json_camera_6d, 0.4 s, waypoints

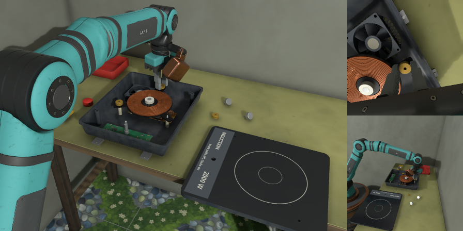R -41 -108 1127, -2 80 60, 65 -44 61, 22. Base. Camera 639, 1 -80 -59
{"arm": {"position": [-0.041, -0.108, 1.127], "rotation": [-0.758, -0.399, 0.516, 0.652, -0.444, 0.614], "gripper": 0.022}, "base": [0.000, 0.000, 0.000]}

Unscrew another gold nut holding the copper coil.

{"arm": {"position": [-0.041, -0.108, 1.127], "rotation": [-0.749, -0.404, 0.525, 0.662, -0.438, 0.609], "gripper": 0.000}, "base": [0.000, 0.000, 0.000]}
